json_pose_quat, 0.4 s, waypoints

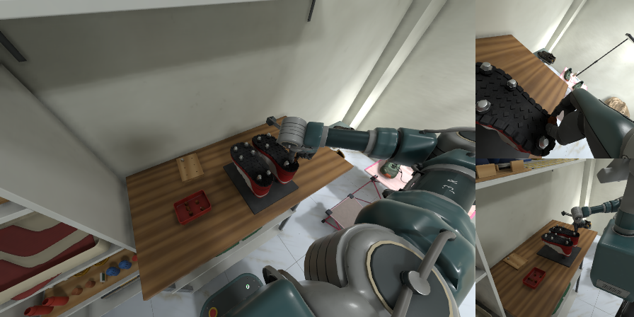R 365 -453 192, -1 0 -100, 8 -100 0, 4, tips 16 33 124, 16 59 125, 7 45 63, -10 42 56, -22 42 51. Base. Head -30 49. Camera 120 -45 678, 57 -33 -76, -50 -87 0
{"arm": {"position": [0.365, -0.453, 0.192], "rotation": [0.001, 0.999, 0.039, -0.003], "gripper": 0.004, "thumb": [0.016, 0.033, 0.124], "index": [0.016, 0.059, 0.125], "middle": [0.007, 0.045, 0.063], "ring": [-0.010, 0.042, 0.056], "little": [-0.022, 0.042, 0.051]}, "base": [0.000, 0.000, 0.000], "head": [-0.525, 0.855]}

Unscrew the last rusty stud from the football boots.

{"arm": {"position": [0.364, -0.453, 0.191], "rotation": [0.002, 0.968, 0.249, -0.001], "gripper": 0.000, "thumb": [0.016, 0.047, 0.119], "index": [0.018, 0.042, 0.119], "little": [-0.021, 0.041, 0.051]}}
